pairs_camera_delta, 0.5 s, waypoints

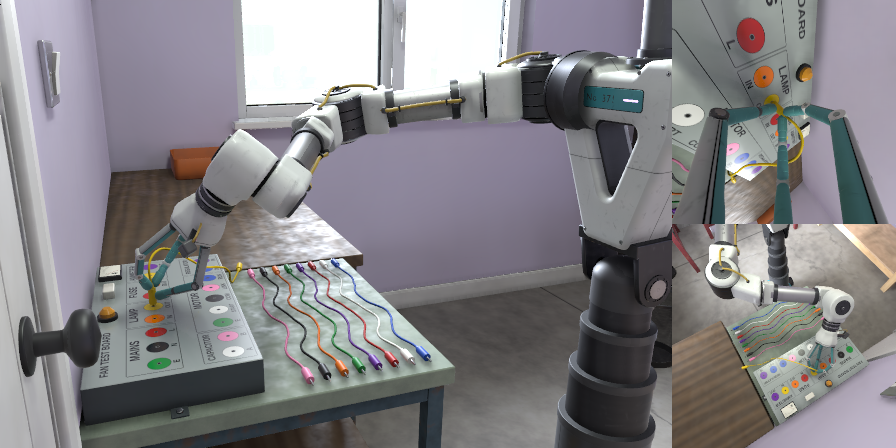R -308 101 987, -59 65 48, -67 -72 16, 9, tips 0 -20 199, 7 1 196, -6 1 196. Base. Camera 474, -1 -96 -29

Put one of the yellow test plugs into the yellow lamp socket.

position x=+7 y=+20 z=+5 rotation rx=+0.0 ry=+0.1 rz=-0.2 grip=+4 index index_x=-16 index_y=-2 index_z=-6 middle middle_x=+16 middle_y=-2 middle_z=-6 | base forward=+0 left=+0 turn_left=+0.0
